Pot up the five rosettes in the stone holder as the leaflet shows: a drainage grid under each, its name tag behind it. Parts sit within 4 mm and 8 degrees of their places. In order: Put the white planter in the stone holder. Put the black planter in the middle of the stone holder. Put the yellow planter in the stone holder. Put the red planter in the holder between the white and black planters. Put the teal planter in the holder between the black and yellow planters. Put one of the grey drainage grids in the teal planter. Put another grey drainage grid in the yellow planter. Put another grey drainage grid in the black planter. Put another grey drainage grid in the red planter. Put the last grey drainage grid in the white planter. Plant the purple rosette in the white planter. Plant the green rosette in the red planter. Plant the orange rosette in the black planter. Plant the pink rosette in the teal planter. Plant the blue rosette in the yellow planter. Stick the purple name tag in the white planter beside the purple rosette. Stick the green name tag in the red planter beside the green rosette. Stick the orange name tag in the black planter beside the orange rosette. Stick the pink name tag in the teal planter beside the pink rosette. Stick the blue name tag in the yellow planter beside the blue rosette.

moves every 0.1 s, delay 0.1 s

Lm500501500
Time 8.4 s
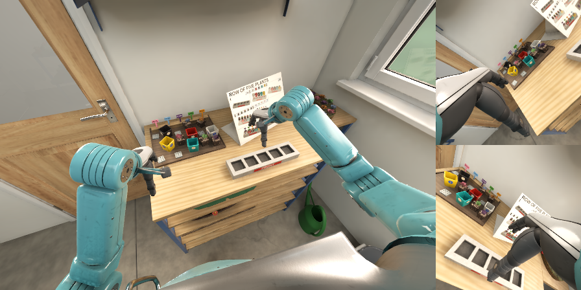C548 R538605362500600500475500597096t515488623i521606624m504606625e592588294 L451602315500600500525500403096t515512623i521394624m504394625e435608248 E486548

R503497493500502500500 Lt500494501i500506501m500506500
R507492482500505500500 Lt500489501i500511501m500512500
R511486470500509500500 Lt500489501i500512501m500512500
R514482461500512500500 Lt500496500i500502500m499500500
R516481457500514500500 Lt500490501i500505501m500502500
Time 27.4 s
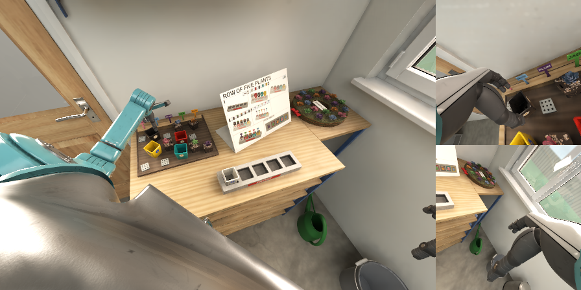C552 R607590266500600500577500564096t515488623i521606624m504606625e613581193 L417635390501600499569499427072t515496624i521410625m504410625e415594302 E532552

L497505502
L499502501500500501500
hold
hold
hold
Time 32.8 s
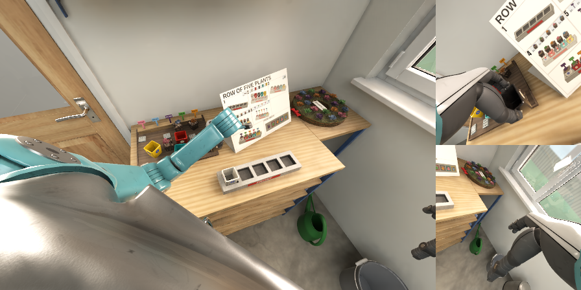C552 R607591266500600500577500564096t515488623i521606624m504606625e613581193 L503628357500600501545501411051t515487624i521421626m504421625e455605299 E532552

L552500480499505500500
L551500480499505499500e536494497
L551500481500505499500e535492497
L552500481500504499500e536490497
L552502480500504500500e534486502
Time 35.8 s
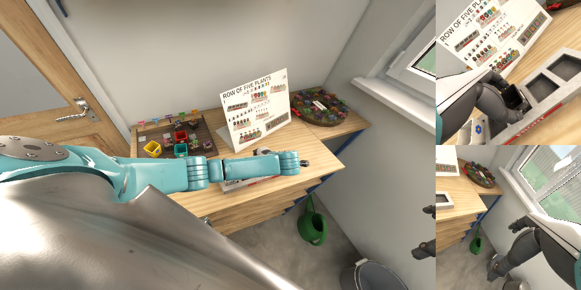C552 R607590266500600500577500564096t515488623i521606624m504606625e613581193 L548647340503600502531501405055t515488625i521419626m504419625e481596302 E532552

Lt500505500i500494500m500495500
Lt500508500i500492500m500492500
Lt500506500
hold
L500497500
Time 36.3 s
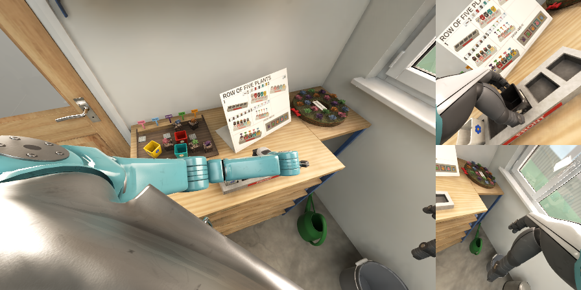C552 R607590266500600500577500564096t515488623i521606624m504606625e613581193 L548647340503600502531501405070t515496625i521411626m504411625e481596302 E532552

L500485500
L497472501500499499500
L484466504501497498500
L469468507501494497500
L456480509502493496500
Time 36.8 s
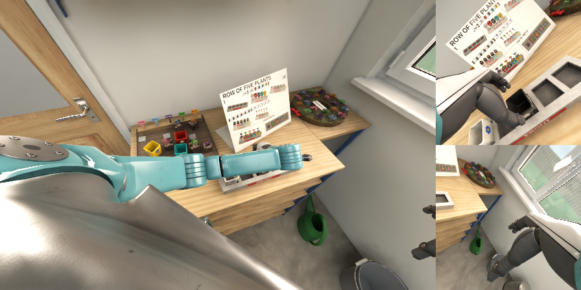C552 R607590266500600500577500564096t515488623i521606624m504606625e613581193 L543636341506600503533501406071t515496625i521410626m504410625e475597306 E532552

L448491510502492495500e453510508
L445498511502492495500
L445500511502491496500
L445501511502491496500
L445501511503490495500e449501496
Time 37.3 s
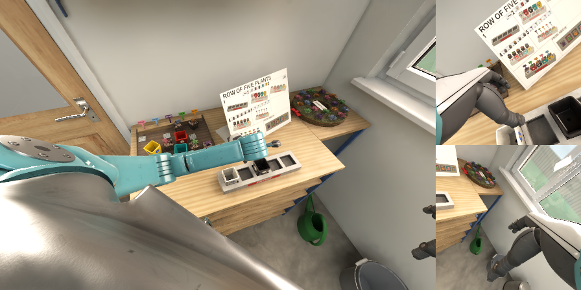C552 R607590266500600500577500564096t515488623i521606624m504606625e613581193 L516632346514599508547501412071t515496625i521410626m504410625e448601306 E532552

L446501511503490495500e449497494
L446501511503491495500e450494492
L446500510504490495500e450492490
L446500510504490495500e451489488
L446500510504490496500e453484487
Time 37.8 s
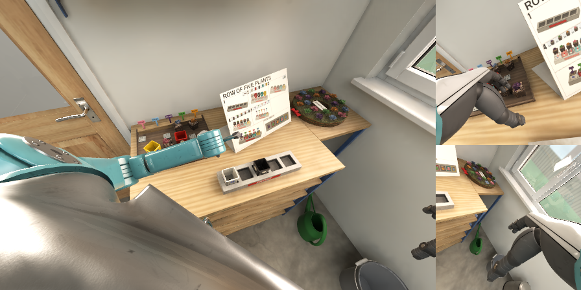C552 R607590266500600500577500564096t515488623i521606624m504606625e613581193 L487632352522596518562500422071t515496625i521410626m504410625e421598302 E532552

L446501510504490496500e454480486
L446501510504490496500e456477486
L446501511505491496500
L447500511505491496500
L446500510504491496500
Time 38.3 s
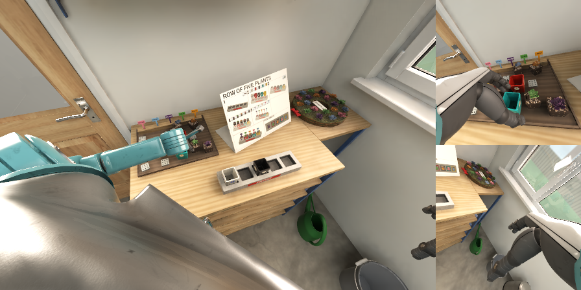C552 R607591266500600500577500564096t515488623i521606624m504606625e613581193 L458632358526592529575500434071t515496625i521410626m504410625e398585294 E532552

L446500510504491497500e468468486
L446501510505492498500e473470486
L447502510504492498500e478475483
L450504510504493498500e484483481
L464509507503495499500e492493485
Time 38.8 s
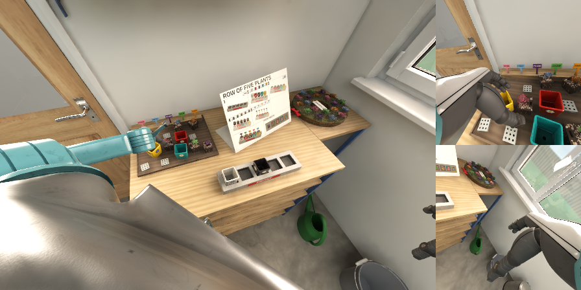C552 R607590266500600500577500564096t515488623i521606624m504606625e613581193 L430632364526588540584499445071t515496625i521410626m504410625e384570285 E532552

L479513503502497500500
L491510502501498500500
L496505501
hold
hold
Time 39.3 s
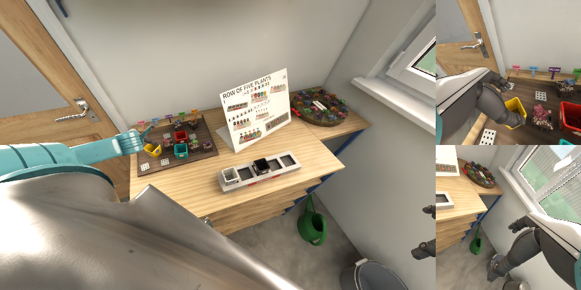C552 R607591266500600500577500564096t515488623i521606624m504606625e613581193 L422636366526587543586500449071t515496625i521410626m504410625e384571283 E532552

hold
hold
L499510499
L499520499
L499525499
L499524500e507512499
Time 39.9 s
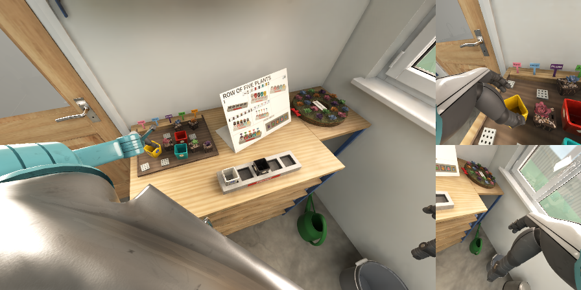C552 R607590266500600500577500564096t515488623i521606624m504606625e613581193 L421642366525587543586500449071t515496625i521410626m504410625e386576282 E532552

L500519500e506509500
L500513500e504507500
L500507499
hold
L500500500
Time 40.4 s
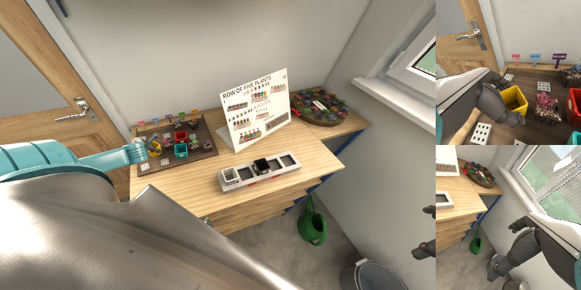C552 R607590266500600500577500564096t515488623i521606624m504606625e613581193 L421649366525587543586500449071t515496625i521410626m504410625e388578281 E532552

hold
Lt500498500i500501500m500503500
Lt500496500i500503500m500505500
Lm500505500
Lt500496500i500503500m500505500
Lt500496500i500503500m500505500
Li500503500m500505500
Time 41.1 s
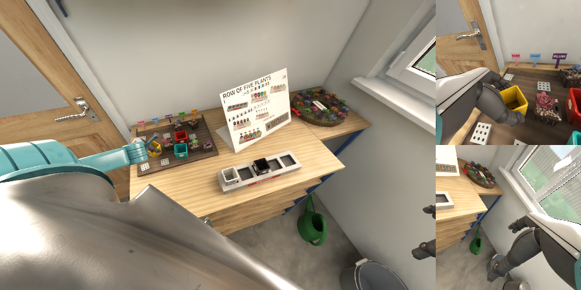C552 R607590266500600500577500564096t515488623i521606624m504606625e613581193 L421649366525587543586500449062t516492625i521414626m504416625e388579281 E532552

Lt500496500i500504500m500505500
Lt500496500i500504500m500505500
Lt500501500i500504500m500505500
Li500504500m500500499
Li500505500
Li500505500m500499500
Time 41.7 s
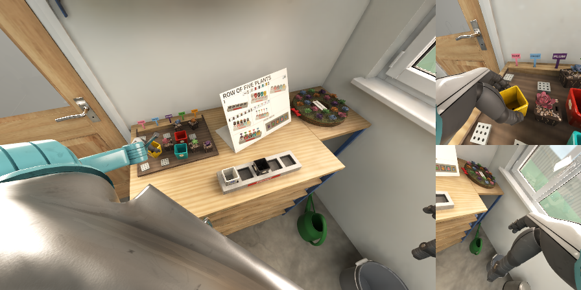C552 R607590266500600500577500564096t515488623i521606624m504606625e613581193 L421649366525587543586500449055t516491625i521421626m504421625e388579281 E532552

Lt500499500i500501500
Lt500492499i500504499m500502500
Lt500486499i500507499m500505499
Lt501483498i500510498m500506499
Lm500505499
Lt501483498i499512498m500507499
hold
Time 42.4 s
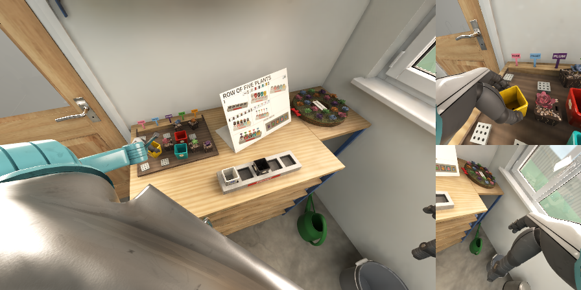C552 R607590266500600500577500564096t515488623i521606624m504606625e613581193 L421649366525587543586500449051t515488624i521423625m504423625e388579281 E532552

hold
L500489500
L500476500
L504463500500501500500e488477504
L510457499500503500500e488474506
